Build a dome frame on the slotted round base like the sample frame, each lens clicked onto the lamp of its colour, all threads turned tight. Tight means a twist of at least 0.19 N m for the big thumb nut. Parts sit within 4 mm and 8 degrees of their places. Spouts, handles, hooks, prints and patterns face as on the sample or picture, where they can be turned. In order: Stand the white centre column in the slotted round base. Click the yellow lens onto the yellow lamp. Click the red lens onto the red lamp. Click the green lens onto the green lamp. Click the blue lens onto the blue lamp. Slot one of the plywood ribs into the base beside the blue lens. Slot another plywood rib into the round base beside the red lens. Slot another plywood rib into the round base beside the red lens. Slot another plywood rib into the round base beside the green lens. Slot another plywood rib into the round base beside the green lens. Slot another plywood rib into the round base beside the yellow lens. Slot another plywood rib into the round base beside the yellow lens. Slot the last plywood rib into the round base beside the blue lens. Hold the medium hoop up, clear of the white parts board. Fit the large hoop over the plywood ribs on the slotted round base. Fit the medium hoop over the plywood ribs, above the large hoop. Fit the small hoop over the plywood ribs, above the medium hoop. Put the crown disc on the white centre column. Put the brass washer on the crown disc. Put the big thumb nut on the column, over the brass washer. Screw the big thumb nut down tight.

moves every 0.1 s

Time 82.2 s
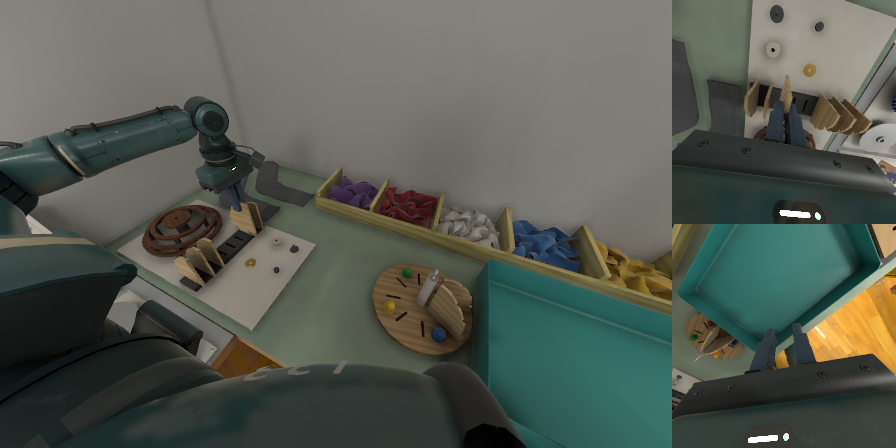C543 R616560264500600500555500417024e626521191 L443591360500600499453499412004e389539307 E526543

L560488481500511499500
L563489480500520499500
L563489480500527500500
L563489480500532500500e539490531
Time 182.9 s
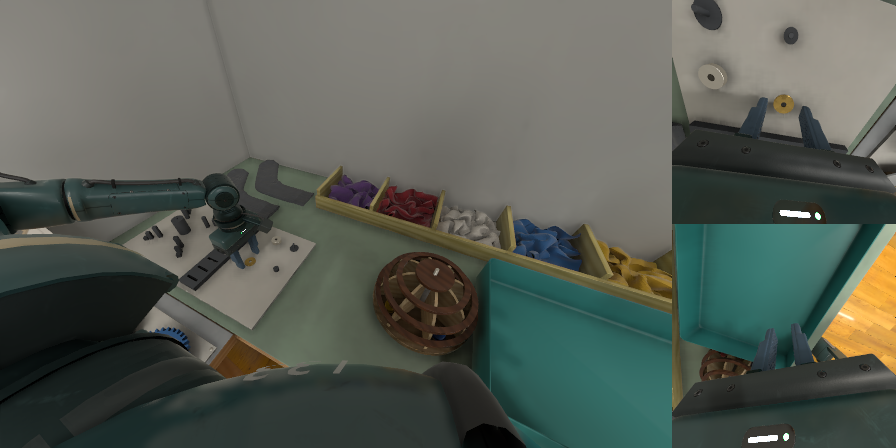C543 R612576263501600501517501402021e627529189 L442623344501600499453499412045e385543301 E526543

hold
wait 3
L501502500
L501504500
L500505500
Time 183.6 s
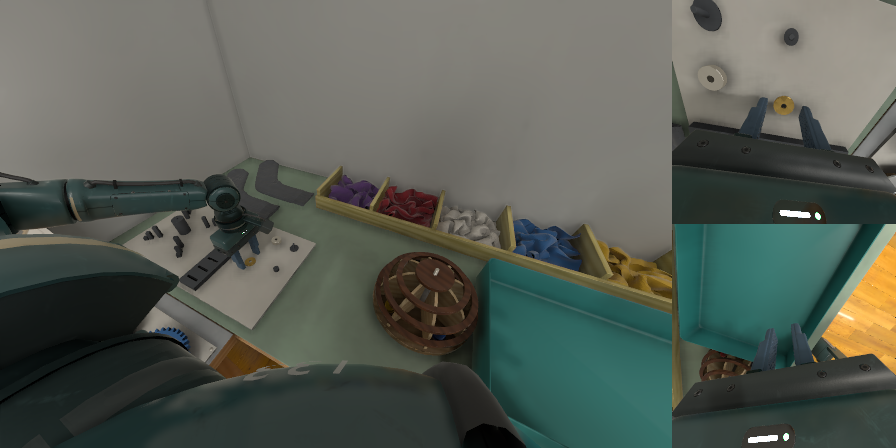C543 R612576263501600501517501402021e627529189 L442623344501600499453499412045e385544301 E526543

L500506500
L500506500
L500506500
hold
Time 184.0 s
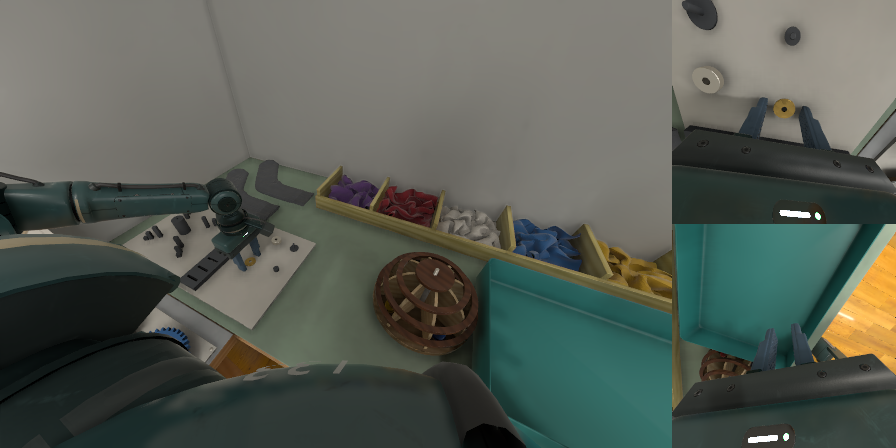C543 R612576263501600501517501402021e627529189 L442625344501600499453499412045e385544302 E526543

L500500500
hold
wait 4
L500500500500500500480
hold
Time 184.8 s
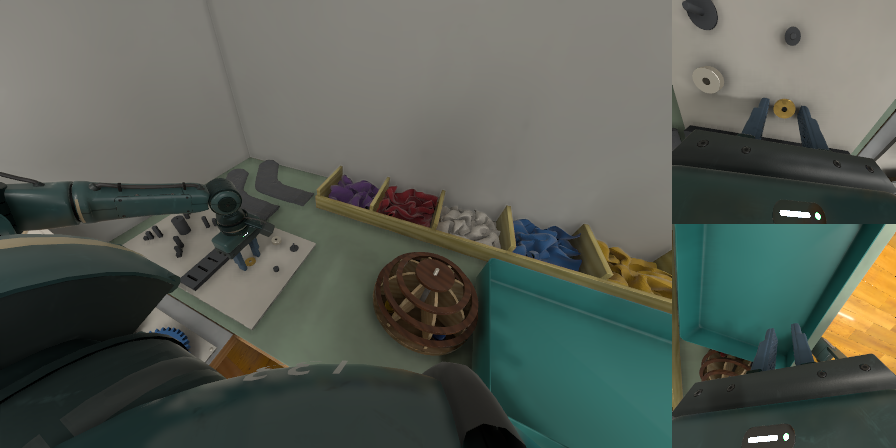C543 R612576263501600501517501402021e627529189 L442625344501600499453499412036e385544302 E526543

hold
hold
L500500500500500500494
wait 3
L500492499
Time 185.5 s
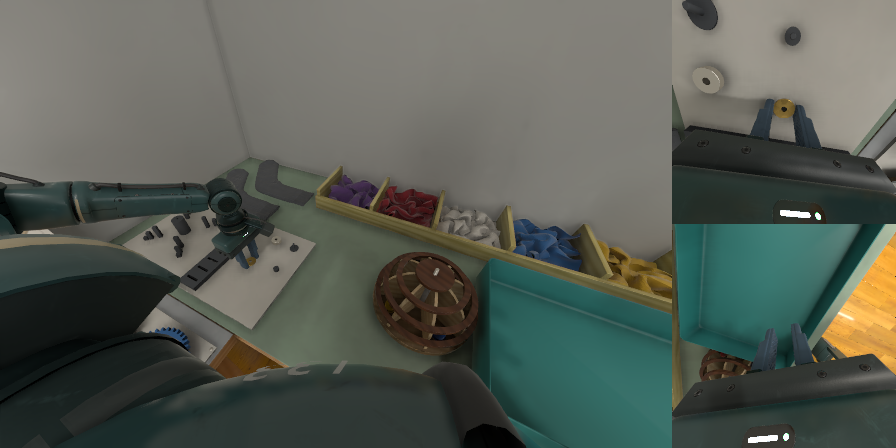C543 R612576263501600501517501402021e627529189 L442625344501600499453499412028e385544302 E526543

L502483499
L509476497
L519474495
L534476491
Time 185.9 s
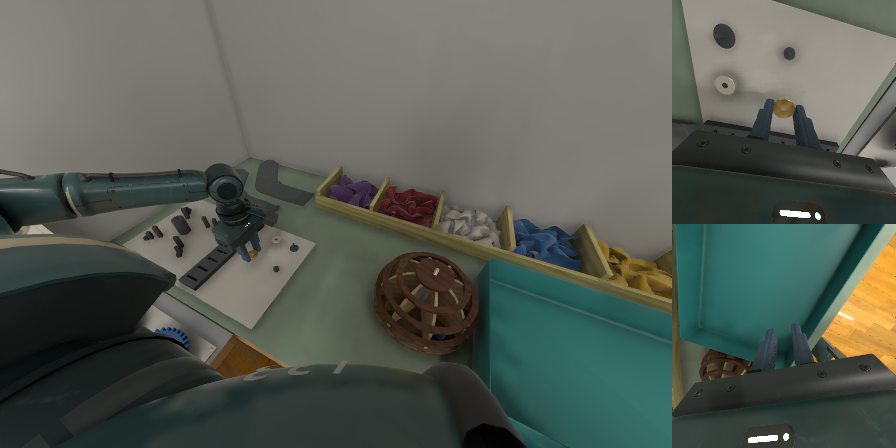C543 R612576263501600501517501402021e627529189 L448615343501600499453499411028e385543302 E526543

L546480487
L555481485
L558480485
L559479484e538505537
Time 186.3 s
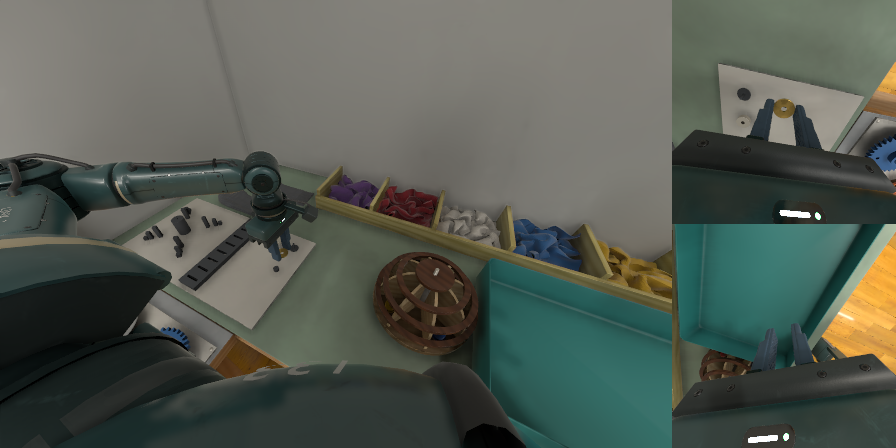C543 R612576263501600501517501402021e627529189 L471606336500600499453499412028e396547314 E526543

L558479484e544503536
L558480484e548501534
L559480484500500499500e554499531
L559479484e557496527
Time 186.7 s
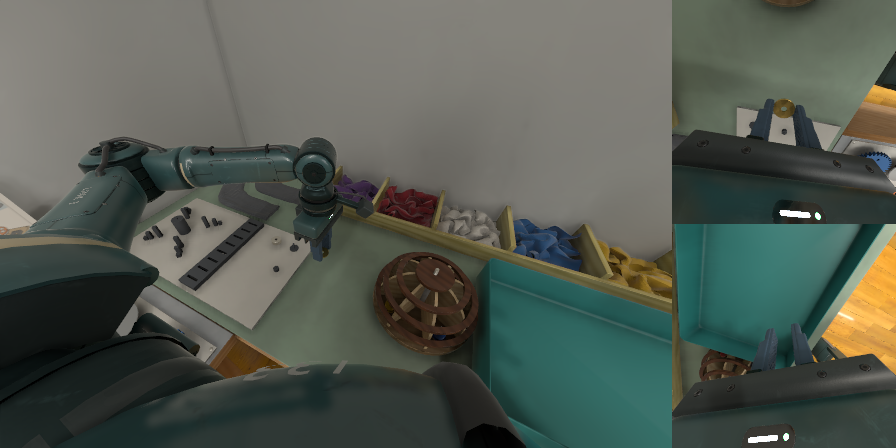C543 R612576263501600501517501402021e627529189 L496597329500600499453499412028e417547329 E526543

L559479484
L559479483
L559479483
L558479484500501499500
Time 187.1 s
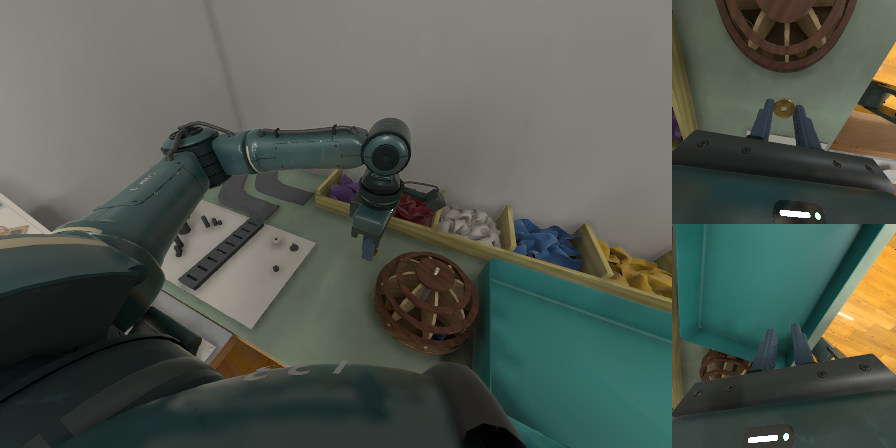C543 R612576263501600501517501402021e627529189 L521588321500600499453499412028e444544336 E526543

L557480484
L553483485
L548487487e548488492
L539499489
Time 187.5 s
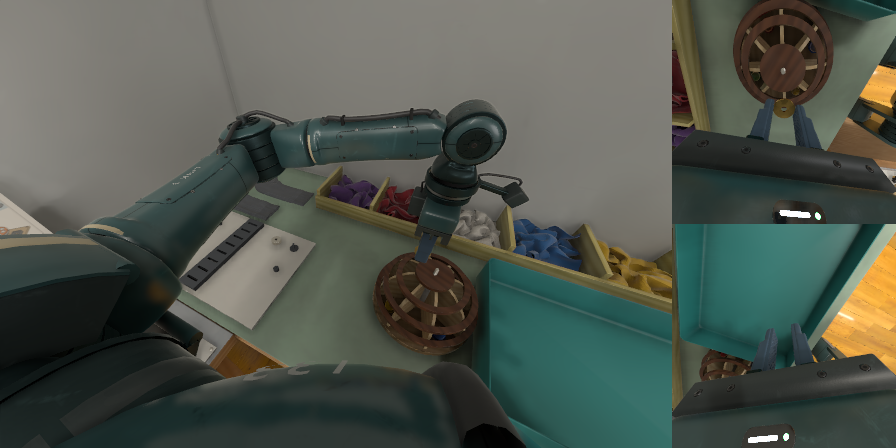C543 R612577263501600501517501402021e627530189 L543582315500600499452499412028e468540334 E526543

L531511491
L519520495
L510521498
L503514499
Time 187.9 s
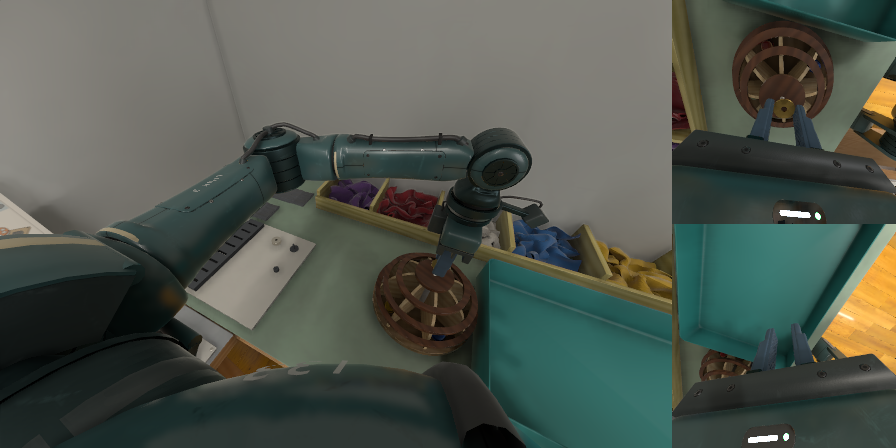C543 R612577263501600501517501402021e627529189 L550590313500600499452500412028e477543332 E526543

L501505500500500500500
hold
hold
L499502501
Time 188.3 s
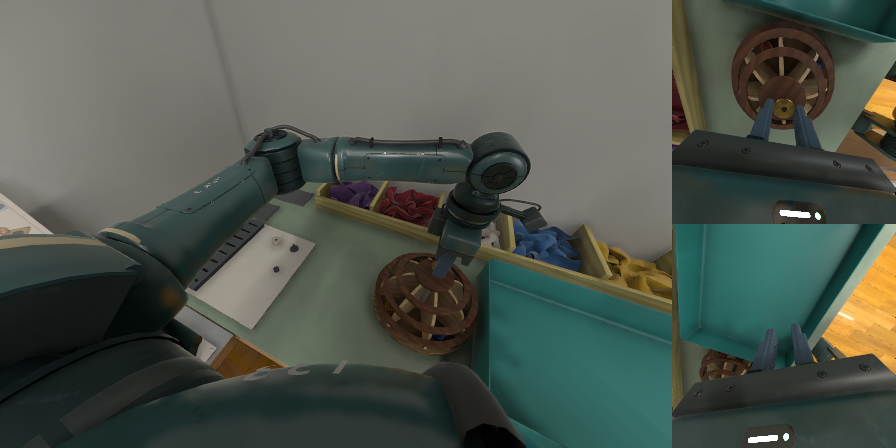C543 R612577263501600501517501402021e627529189 L550591313500600499452499412028e477544332 E526543

L499504502
L499505502
L500506501
L500507500
